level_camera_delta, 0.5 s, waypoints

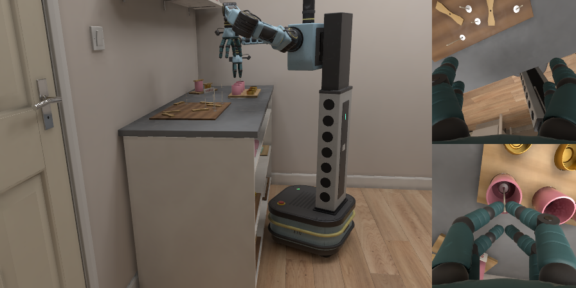R 134 232 2488, 0 100 0, 8 0 -100, 0, tips 18 -7 131, 19 9 131, -19 9 131, -19 -8 131. L 74 77 1948, 0 100 0, 58 0 82, 112, tips 19 66 131, 19 -66 131, -19 -66 131, -19 66 131. Base. Camera 1171, -1 27 96, 100 4 0

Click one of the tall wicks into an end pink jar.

R499495500t500505498i500493497m500494498r500506498 L500500500500500500500 B500500500
